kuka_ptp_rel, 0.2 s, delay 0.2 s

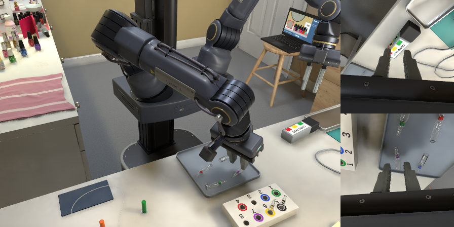R joints 21 49 37 68 -28 76 -88, 571 -180 56, -7 34 -94, -97 -23 -1, 22. L joints -12 22 -10 93 1 56 -61, 504 165 132, 16 -31 -94, 88 47 0, 22. Torso joints 355. Camera 911 -607 558, -69 45 -57, 54 84 1

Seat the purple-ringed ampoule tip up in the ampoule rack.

R: PTP_REL {A1 0.04, A2 0.91, A3 -0.48, A4 1.27, A5 -0.46, A6 -2.07, A7 0.37}
